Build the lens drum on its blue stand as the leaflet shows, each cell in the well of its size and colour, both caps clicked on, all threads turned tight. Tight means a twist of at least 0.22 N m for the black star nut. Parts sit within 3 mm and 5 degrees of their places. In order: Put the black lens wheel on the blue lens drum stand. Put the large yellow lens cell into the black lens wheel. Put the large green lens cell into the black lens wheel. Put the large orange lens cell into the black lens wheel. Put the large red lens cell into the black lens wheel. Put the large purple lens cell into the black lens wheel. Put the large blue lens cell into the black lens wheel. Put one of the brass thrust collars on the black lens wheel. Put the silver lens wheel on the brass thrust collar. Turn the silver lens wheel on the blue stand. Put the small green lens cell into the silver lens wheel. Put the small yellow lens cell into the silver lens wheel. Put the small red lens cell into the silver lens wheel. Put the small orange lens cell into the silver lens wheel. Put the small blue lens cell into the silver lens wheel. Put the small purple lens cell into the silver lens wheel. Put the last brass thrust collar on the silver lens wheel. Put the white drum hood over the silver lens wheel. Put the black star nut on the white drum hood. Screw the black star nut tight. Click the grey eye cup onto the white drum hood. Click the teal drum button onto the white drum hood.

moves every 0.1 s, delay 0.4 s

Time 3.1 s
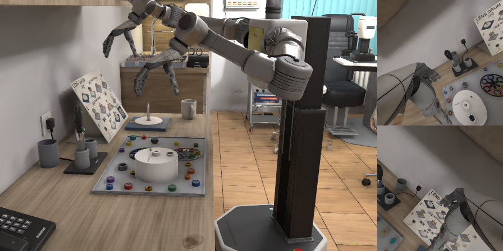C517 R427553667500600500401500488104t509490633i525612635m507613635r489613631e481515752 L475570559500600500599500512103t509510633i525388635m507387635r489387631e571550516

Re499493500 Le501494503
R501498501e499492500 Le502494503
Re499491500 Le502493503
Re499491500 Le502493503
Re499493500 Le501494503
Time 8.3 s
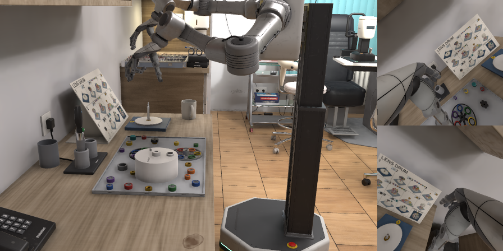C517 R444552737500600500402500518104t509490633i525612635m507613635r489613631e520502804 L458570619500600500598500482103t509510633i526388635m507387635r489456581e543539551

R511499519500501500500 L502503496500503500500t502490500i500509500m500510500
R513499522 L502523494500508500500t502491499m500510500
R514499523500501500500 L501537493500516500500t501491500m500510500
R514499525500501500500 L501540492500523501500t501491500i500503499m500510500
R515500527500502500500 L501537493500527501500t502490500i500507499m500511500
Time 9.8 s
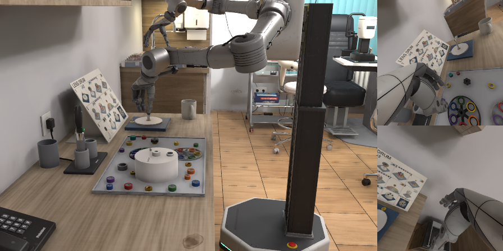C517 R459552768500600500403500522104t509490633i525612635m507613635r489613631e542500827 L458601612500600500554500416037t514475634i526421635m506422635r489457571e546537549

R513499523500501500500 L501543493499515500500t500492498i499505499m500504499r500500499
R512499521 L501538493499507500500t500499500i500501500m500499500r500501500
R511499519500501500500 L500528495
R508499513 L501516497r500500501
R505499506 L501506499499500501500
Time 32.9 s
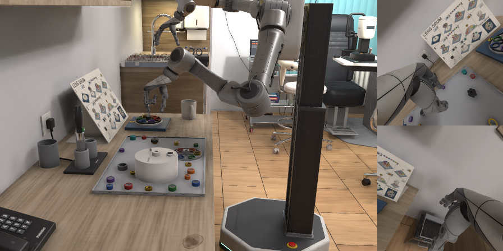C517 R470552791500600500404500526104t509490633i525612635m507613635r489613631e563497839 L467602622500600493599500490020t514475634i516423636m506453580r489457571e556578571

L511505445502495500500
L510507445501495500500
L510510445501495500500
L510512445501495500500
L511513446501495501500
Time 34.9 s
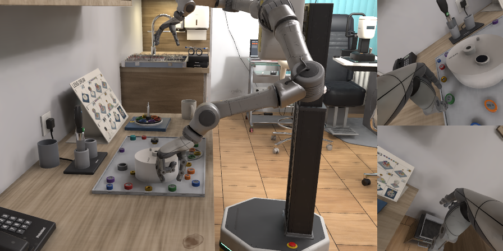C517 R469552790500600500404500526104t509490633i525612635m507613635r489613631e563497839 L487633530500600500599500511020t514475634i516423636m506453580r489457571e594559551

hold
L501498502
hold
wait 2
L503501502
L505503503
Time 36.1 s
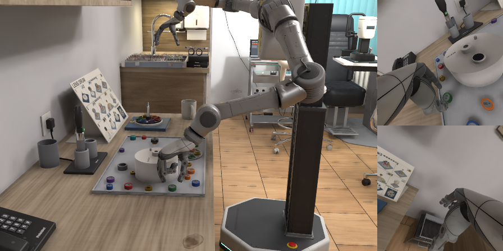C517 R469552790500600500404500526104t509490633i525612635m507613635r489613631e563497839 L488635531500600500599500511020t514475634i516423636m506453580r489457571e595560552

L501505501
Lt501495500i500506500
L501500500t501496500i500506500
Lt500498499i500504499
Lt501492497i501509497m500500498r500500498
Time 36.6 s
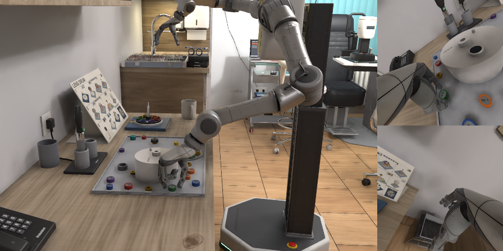C517 R469552790500600500404500526104t509490633i525612635m507613635r489613631e563497839 L488640531500600500599500511016t515472634i517425636m506453580r489457571e594563553

Lt501486495i502514495m501500496r500500497
Lt501484495i502515495r500500497
L501497501t501484496m500500497r500500497
L501489501t501485496m500500497r500500497
L500479502t501485496m500500497r500500497
L499467506t501485496m500500497r500500497
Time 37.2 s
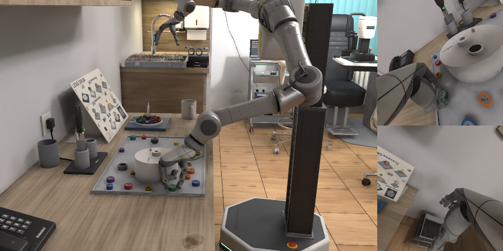C517 R469552790500600500404500526104t509490633i525612635m507613635r489613631e563497839 L488641531500600500599500511010t515469634i517431635m507453578r489456569e594563554

L498460512t501485496m500500497r500499497
L496457522500501500500t501485496m500500497r500499497
L494460534501502500500t501484496m500500497
L491468544501504499500t501484496m500499497r500499498
L489478550500506499500t501485496
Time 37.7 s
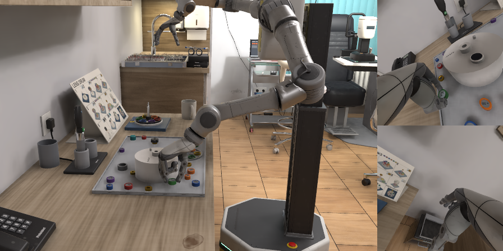C517 R469552790500600500404500526104t509490633i525612635m507613635r489613631e563497839 L488633532500600500599500511010t515468634i516431635m507453573r489456565e596560552

L488487554500508500500t501485496m500499499r500499499
L489494555501508500500t501485496r500499499
L489497556501509500500t501485496
L488499556501510500500t501485496
L488501556501510500500t500485496
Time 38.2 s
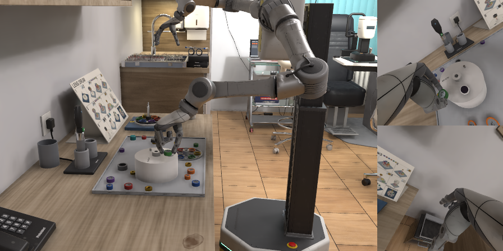C517 R470552791500600500404500526104t509490633i525612635m507613635r489613631e563497839 L483616550500600499600500506010t515468634i516431635m507452568r489455561e596556550

L488501555500510500500t500485496
L489501555500511500500t500485496
L489502555501511500500t500485496
L489503555501511500500t500485496
L488503555501512500500t500485496
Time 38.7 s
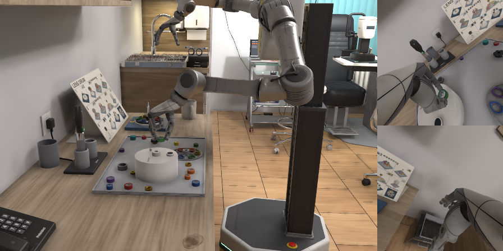C517 R469552790500600500404500526104t509490633i525612635m507613635r489613631e563497839 L475615578500600500600500490011t515468634i516431635m507452568r489454560e586563553

L488503555501512500500t500485496
L488504555501512500500t500485496
L488504555501512501500t500485496
L489504554500512500500t500485496
L489504554500512500500t500485496
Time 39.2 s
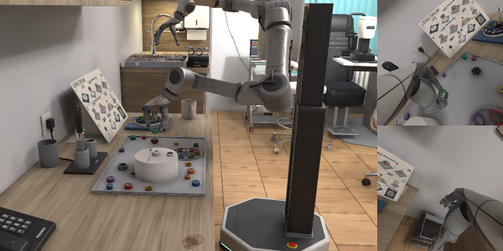C517 R469552791500600500404500526104t509490633i525612635m507613635r489613631e563497839 L468616606500600500596499471011t515468634i516431635m507452568r489454560e570571560

L488504554501512500500t500485496
L488504555501511500500t500485496
L488503555501511501500t500485496
L488503555501511501500t500485496
L488503554501510500500t500485496
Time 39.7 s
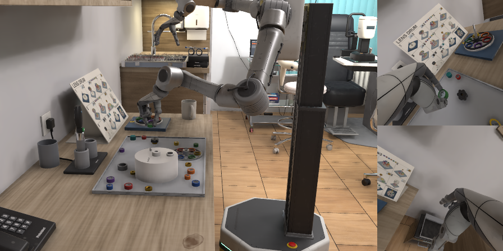C517 R469552791500600500404500526104t509490633i525612635m507613635r489613631e563497839 L460619634501600499587499451011t515468634i516431635m507452568r489454560e553577571

L489502554500510500500t500485496
L489502554500509501500t500485496
L488502554501508501500t500485496
L488502554501508500500t500485496
L488503554501508500500t500485496
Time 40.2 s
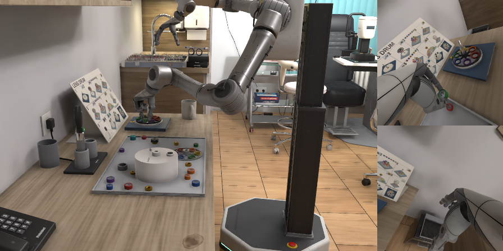C517 R469552791500600500404500526104t509490633i525612635m507613635r489613631e563497839 L452622663501600500576499435011t515468634i516431635m507452568r489454560e536580588

L488504554500507501500t500485496
L489506550500504501500t500485496
L491507544501502501500t500485496
L493509532501501501500t500485496
L496510520t500485496
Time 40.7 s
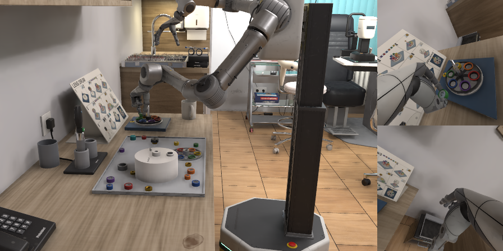C517 R469552791500600500404500526104t509490633i525612635m507613635r489613631e563497839 L444623691502600500565499424011t515468634i516431635m507452568r489454560e520580609

L498506508t500485496
L500502501t500484496
Lt499484496
Lt499485495
Lt499485495
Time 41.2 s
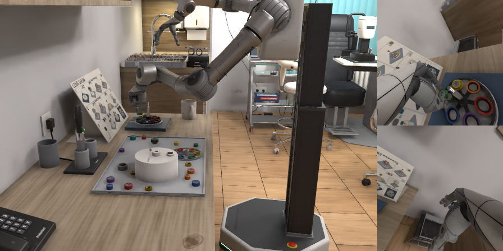C517 R469552791500600500404500526104t509490633i525612635m507613635r489613631e563497839 L439628711501600499561499421011t515468634i516431635m507452568r489454560e514578627

Lt499485495
L501499498t499485496
L501500497t499485496
Lt499485496
Lt499484496
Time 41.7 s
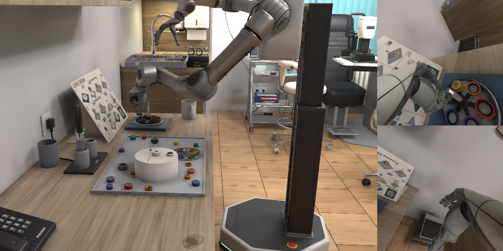C517 R470552791500600500404500526104t509490633i525612635m507613635r489613631e563497839 L438629712501600500561499421011t515468634i516431635m507452568r489454560e514578628

Lt499484496
Lt499484496
L501501499t499484495
L501506500t499484495
L502509500499500499500t499484495
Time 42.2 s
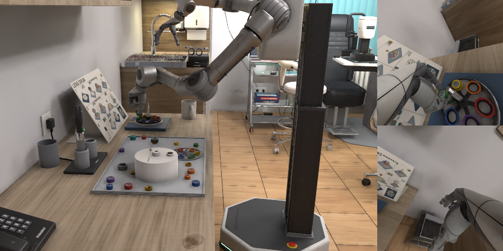C517 R470552791500600500404500526104t509490633i525612635m507613635r489613631e563497839 L438629711501600500561499421011t515468634i516431635m507452568r489454560e514578628

L502508500t499485496
L501506499t499485496
L501505499t499485496
L501503499t499485495
L500501498t499485495
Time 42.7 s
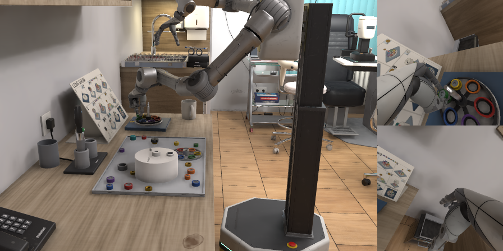C517 R470552791500600500404500526104t509490633i525612635m507613635r489613631e563497839 L438631712501600500561499421010t516468634i516431635m507452568r489454560e514578629

L500500498t499485495
L502499500t499485496
Lt499492498i501507498
L501499499t500499500i500500501
L500499498t500501500i500499500
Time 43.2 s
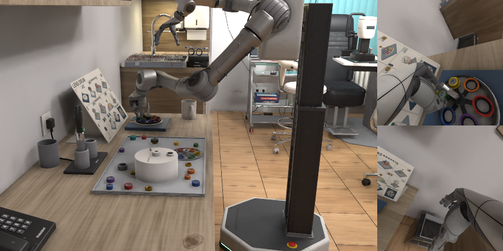C517 R470552791500600500404500526104t509490633i525612635m507613635r489613631e563497839 L439634712502600499561498421010t516468634i516431635m507452568r489454560e514579629

L500498498
Lt500501500i500500499
L501498499t500501500i500499500
Lt499503500i500497500
hold
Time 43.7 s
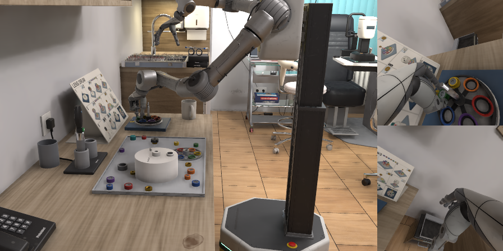C517 R469552791500600500404500526104t509490633i525612635m507613635r489613631e563497839 L439634712502600499561498421013t515469634i516429636m507452568r489454560e515579629

Lm500501503r500501503
L501493498m500501506r500501506
L502483496m500500506r500501507
L506477488500499500500t500502500i500498500m499500507r500501506
L511479476500498500500m500500502r500501505
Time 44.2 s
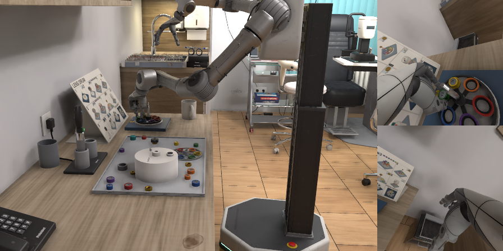C517 R470552791500600500404500526104t509490633i525612635m507613635r489613631e563497839 L439634712502600499561498421017t515473634i516426635m507452568r489454560e514579629

L517485463500494500500m500500502
L523491454500490500500m500500502r500501502
L527496450500487500500m500501504
L529499448500485499500m500500502
L530501449500483499500m500500502
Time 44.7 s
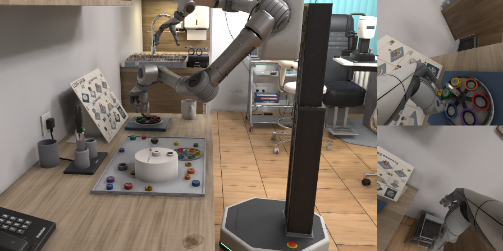C517 R469552791500600500404500526104t509490633i525612635m507613635r489613631e563497839 L441627707501600499562498422020t514474634i516424635m507453576r489456569e515579623

L531502449500482499500
L531503449500481500500
L531503449499479500500
L532503449499478500500
L531502449499477500500
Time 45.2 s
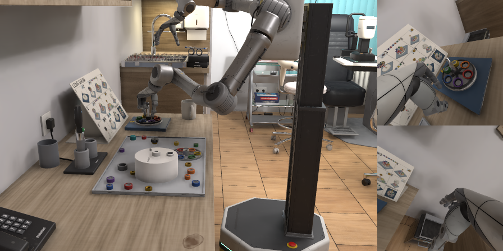C517 R470552791500600500404500526104t509490633i525612635m507613635r489613631e563497839 L455624683501600500579499438020t514475634i516423635m507453579r489457571e533587604

L531503449499477500500
L531503449499476499500
R501499499 L531503449499476499500
L529502448499476500500
L528503448499476500500
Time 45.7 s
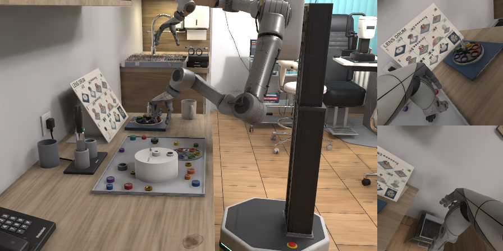C517 R470552791500600500404500526104t509490633i525612635m507613635r489613631e563497839 L471625658500600501596500471020t514475634i516423635m507454580r489457571e559594592

L528503447499476500500
L527503447499477500500
L525502446499477500500e537494496
L523502445499478500500e532493496
L521503444499479500500e529493496
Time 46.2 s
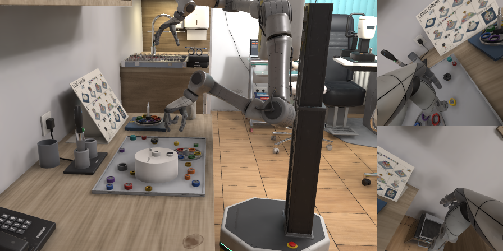C517 R470552791500600500404500526104t509490633i525612635m507613635r489613631e563497839 L487626633500600501599499513020t514475634i516423635m507454580r489457571e585595589

L518503443499480500500e524493496
L515502442499481500500
L511503441499483500500
L505504441499485500500
L499505443499487500500e498494489
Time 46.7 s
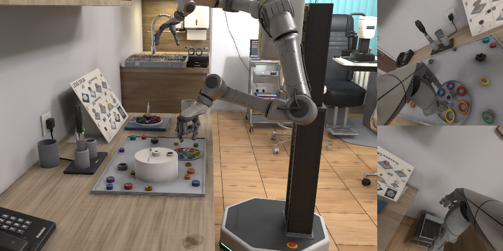C517 R470552791500600500404500526104t509490633i525612635m507613635r489613631e563497839 L501628606500600501587500550020t514475634i516423635m507454580r489457571e605592587

L493506448499491500500e492494486
L491508457499494500500e490495488
L491511470
L494509483
L498505493
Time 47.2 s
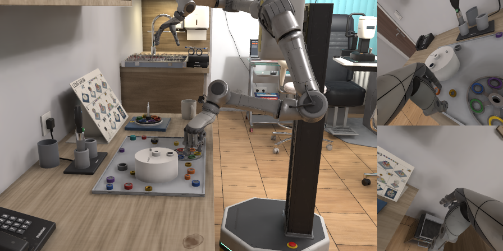C517 R470552791500600500404500526104t509490633i525612635m507613635r489613631e563497839 L506629580500600501571499571020t514475634i516423635m507454580r489457571e611588584

hold
hold
hold
hold
hold
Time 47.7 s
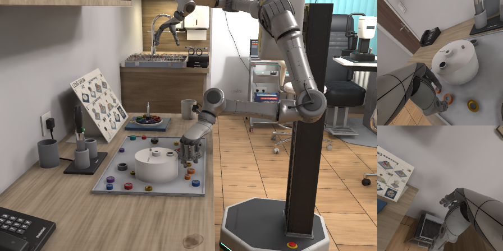C517 R469552790500600500404500526104t509490633i525612635m507613635r489613631e563497839 L503634563500600501565499576020t514475634i516423635m507454580r489457571e608587580

L501500501
hold
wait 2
L502506501
L503511502
L503513501
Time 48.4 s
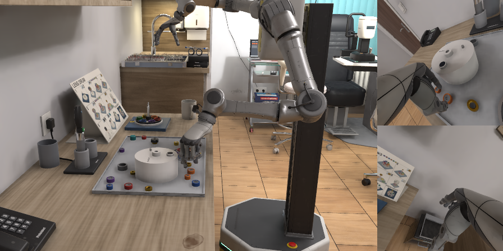C517 R470552791500600500404500526104t509490633i525612635m507613635r489613631e563497839 L503634563500600500565500576020t514475634i516423635m507454580r489457571e608587580

L502511500t500499500i500501500
L501509500t501495500i500504500
L500506500
Lt501496500i500504500
Lt501497500i500504500
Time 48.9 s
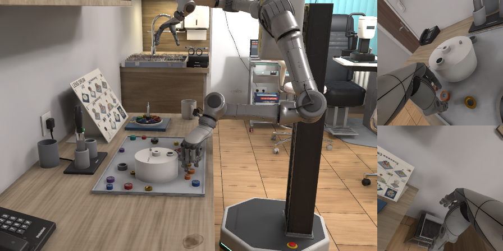C517 R470552791500600500404500526104t509490633i525612635m507613635r489613631e563497839 L503638564500600500565500576020t514475634i516423635m507454580r489457571e609588582

L501499500t501497500i500504500
Lt501497500i500505500
Lt500496499i500505499m500499500
Lt501490497i502510497m500500497r500500497
L501498500t501485495i502515495
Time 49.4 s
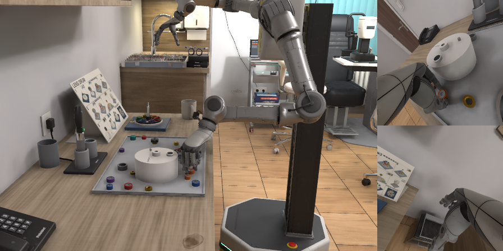C517 R469552791500600500404500526104t509490633i525612635m507613635r489613631e563497839 L503641564500600500565500576012t515469634i516428636m507454580r489457571e609589583

L501491502t501485496m500500496r500500497
L502483506t501485496i502515496m500500497r500500497
L504477517500502500500t501485496m500500497r500500497e501498497
L505476530500505500500t501485496m500500497r500500497e501499499
L505478542500509500500t501485496m500500497r500499497e501501502
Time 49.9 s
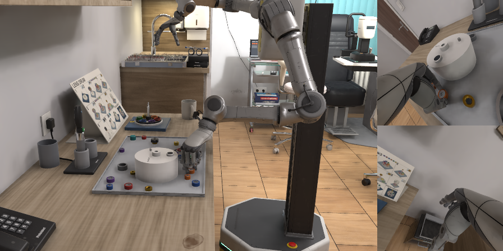C517 R469552791500600500404500526104t509490633i525612635m507613635r489613631e563497839 L503640564500600500565500576010t516468634i516430635m507453577r489457568e609589583

L504480550500512500500t501485496i502515495m500500497r500499497e499502504
L502484554500515500500t501485496m500500497r500499497e496502503
L500486555500518500500t501485496m500500497r500499498
L499488555501520499500t501484496m500499497
L498489555501521499500t501484496r500498499
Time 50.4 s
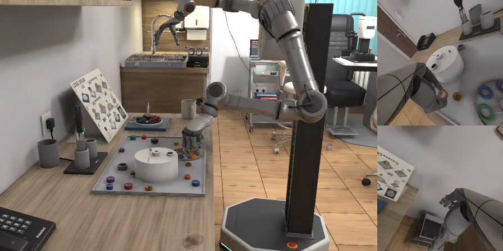C517 R470552791500600500404500526104t509490633i525612635m507613635r489613631e563497839 L505629578499600500572501570010t516468634i517430635m507453572r489456564e610588583

L495491556501523500500t501484496m500499499e480503496
L494492556501524500500t501484496e476502495
L493493555501525500500t501485495e472502495
L492495556502526500500t501485495
L490497555502527500500t501485495
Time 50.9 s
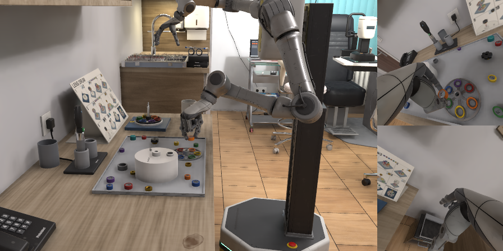C517 R470552791500600500404500526104t509490633i525612635m507613635r489613631e563497839 L503623606500600499590501543010t515468634i516431635m507452568r489454561e607590584

L489498555501528500500t501485496
L488500555501528500500t501485496
L487501555501528500500t501485496
L486501554501527500500t501484496
L485500553502527500500t501484496
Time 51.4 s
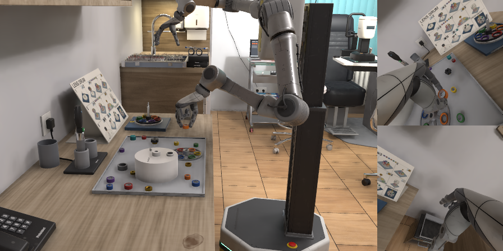C517 R470552791500600500404500526104t509490633i525612635m507613635r489613631e563497839 L497620634499600500600501499010t516468634i516431635m507452568r489453560e593591582

L484499553502527500500t501484496
L482498553502526500500t501484496
L480498553501525500500t500484496
L479497552501524500500t500484495
L478496551501523500500t500484495
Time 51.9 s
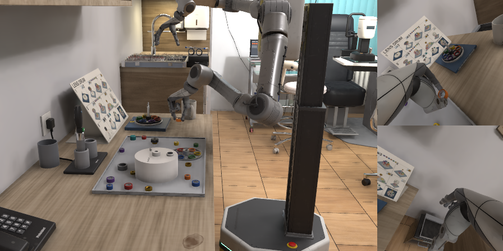C517 R469552791500600500404500526104t509490633i525612635m507613635r489613631e563497839 L489621659499600500590500457010t515468634i516431635m507452568r489453560e569592585

L477495550502522500500t500484495
L476494550502520500500t500484495
L474494550502518500500t500484496
L472498548501516500500t500484496
L471503546501514500500t500484495
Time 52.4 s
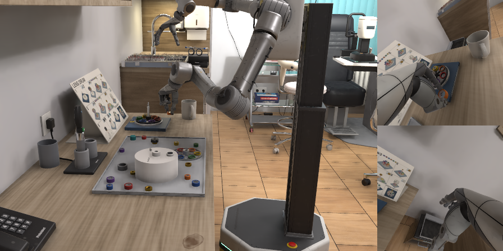C517 R469552791500600500404500526104t509490633i525612635m507613635r489613631e563497839 L477620689500600500561500420010t515468634i516431635m507452568r489453560e541587595

L473510540501509500500t500484495
L477516531t500484495
L486520519t500484495
L493519508t500484495
L497513502t500484495
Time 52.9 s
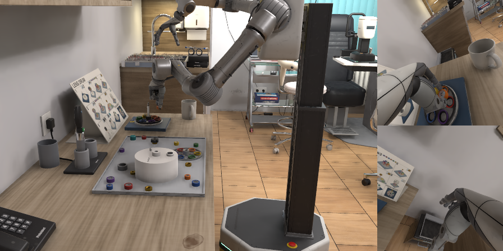C517 R469552791500600500404500526104t509490633i525612635m507613635r489613631e563497839 L463620711501600501537500407010t515468634i516431635m507452568r489453560e518579613

Lt500485496
L500500499501500501500t500484496
Lt500484496
Lt500484495
Lt500484495
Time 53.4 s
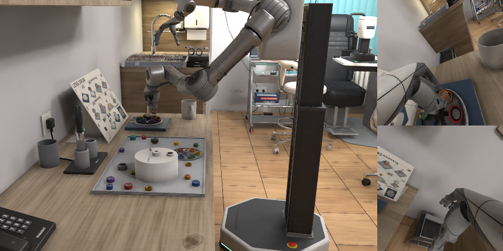C517 R470552791500600500404500526104t509490633i525612635m507613635r489613631e563497839 L456629720502600501533501406010t515468634i516431635m507452568r489453560e514578624

Lt500484495
L501498498t500484495
Lt500484495
Lt500484495
Lt500484495
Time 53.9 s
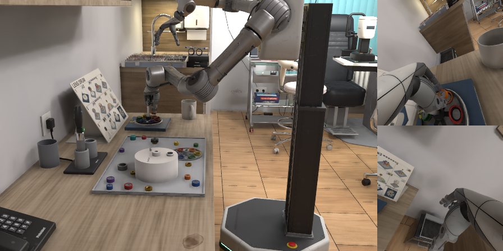C517 R470552791500600500404500526104t509490633i525612635m507613635r489613631e563497839 L456629720501600502533501406010t515468634i516431635m507452568r489453560e514578624

Lt500484495
Lt500484495
L501501500499500500500t500484495
L501505501497500500500t500484495
L501508501497500499500t500484496
L500508500t500484496
L500506499t500484495
L501505498t500484495
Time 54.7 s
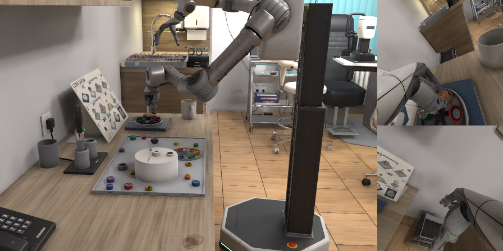C517 R470552791500600500404500526104t509490633i525612635m507613635r489613631e563497839 L456629720501600501533501406010t516468634i516431635m507452568r489453560e514578624

L501503498t500484495
L500501499t500484495
L500500499t500485496
L502500499t500485496
Lt500492498i501507498
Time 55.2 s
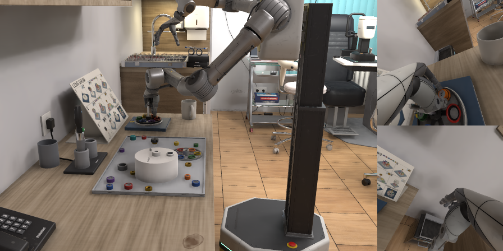C517 R470552791500600500404500526104t509490633i525612635m507613635r489613631e563497839 L456633720502600499533498406010t515468634i516431635m507452568r489453560e514578626

Lt500499500i500500501
L500498499t500501500i500499500
hold
Li500500499
L501498499t500501500i500499500
